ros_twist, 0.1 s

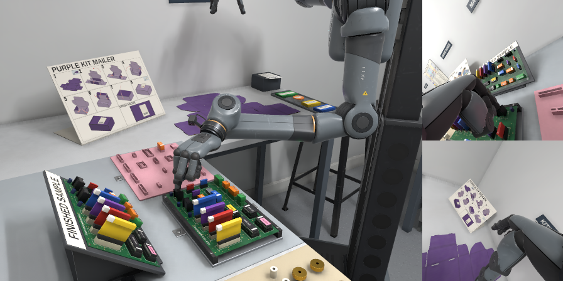R 508 -196 1239, 0 0 -100, 100 0 0, 96, tips 17 -13 122, 29 106 123, 6 107 125, -18 107 121. L 425 559 911, 12 39 -91, -22 -88 -41, 0, tips 23 -44 81, 24 -48 124, 6 -44 75, -13 -40 67. Base. Camera 159 1225 1342, 26 -88 -41, -96 -28 0

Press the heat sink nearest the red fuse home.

right_twist: {linear: {x: 0.000, y: 0.000, z: 0.000}, angular: {x: 0.00, y: 0.00, z: 0.00}}
right_gripper: {position: 0.096}
right_thumb: {thumb_x: 0.000, thumb_y: 0.000, thumb_z: 0.000}
right_index: {index_x: 0.000, index_y: 0.000, index_z: 0.000}
right_middle: {middle_x: 0.000, middle_y: 0.000, middle_z: 0.000}
right_ring: {ring_x: 0.000, ring_y: 0.000, ring_z: 0.000}
left_twist: {linear: {x: -0.009, y: 0.004, z: -0.023}, angular: {x: 0.00, y: 0.00, z: 0.00}}
left_gripper: {position: 0.000}
left_thumb: {thumb_x: 0.000, thumb_y: 0.000, thumb_z: 0.000}
left_index: {index_x: 0.000, index_y: 0.014, index_z: -0.010}
left_middle: {middle_x: 0.000, middle_y: 0.000, middle_z: 0.000}
left_ring: {ring_x: 0.000, ring_y: 0.000, ring_z: 0.000}
cmd_vel: {linear: {x: 0.000, y: 0.000}, angular: {z: 0.00}}
